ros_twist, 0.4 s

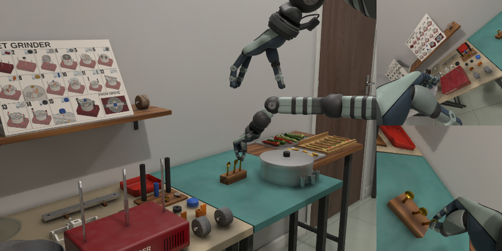R 667 -403 90, -1 -1 -100, 94 -33 0, 0, tips 13 31 105, 13 47 105, 5 37 55, -8 34 50. L 402 210 480, 0 0 -100, -100 0 0, 81, tips 13 10 103, 18 -89 104, 3 -89 105, -11 -90 102. Base. Camera 160 973 573, 47 -85 -23, -88 -48 -2

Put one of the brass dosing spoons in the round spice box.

right_twist: {linear: {x: -0.001, y: -0.001, z: 0.071}, angular: {x: 0.00, y: 0.00, z: 0.00}}
right_gripper: {position: 0.000}
right_thumb: {thumb_x: 0.000, thumb_y: 0.000, thumb_z: 0.000}
right_index: {index_x: 0.000, index_y: 0.000, index_z: 0.000}
right_middle: {middle_x: 0.000, middle_y: 0.000, middle_z: 0.000}
right_ring: {ring_x: 0.000, ring_y: 0.003, ring_z: -0.003}
left_twist: {linear: {x: 0.000, y: 0.000, z: 0.000}, angular: {x: 0.00, y: 0.00, z: 0.00}}
left_gripper: {position: 0.081}
left_thumb: {thumb_x: 0.000, thumb_y: 0.000, thumb_z: 0.000}
left_index: {index_x: 0.000, index_y: 0.000, index_z: 0.000}
left_middle: {middle_x: 0.000, middle_y: 0.000, middle_z: 0.000}
left_ring: {ring_x: 0.000, ring_y: 0.000, ring_z: 0.000}
cmd_vel: {linear: {x: 0.000, y: 0.000}, angular: {z: 0.000}}
